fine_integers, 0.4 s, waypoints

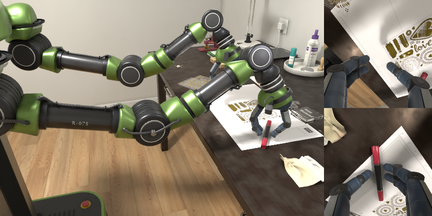R 802 -229 792, -3 4 -100, -77 63 4, 24, tips 0 -21 145, 12 19 147, -12 20 146. L 765 10 849, -9 -5 -99, 79 -61 -5, 35, tips 0 27 145, 12 -25 146, -12 -25 146. Camera 354 -815 1252, 18 86 -48, 97 -22 -4
80166,-22934,79167,13371,-28333,-674,2357,0,-2108,14526,1151,1935,14657,-1152,1983,14647,76513,1014,84913,28135,13828,-1675,3490,0,2653,14530,1152,-2547,14610,-1151,-2547,14610

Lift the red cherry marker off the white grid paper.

80186,-23004,77611,13373,-28361,-647,2373,0,-2083,14570,1152,1916,14657,-1152,1996,14642,76519,1035,84920,28135,13826,-1678,3541,0,2681,14536,1151,-2584,14618,-1152,-2584,14618
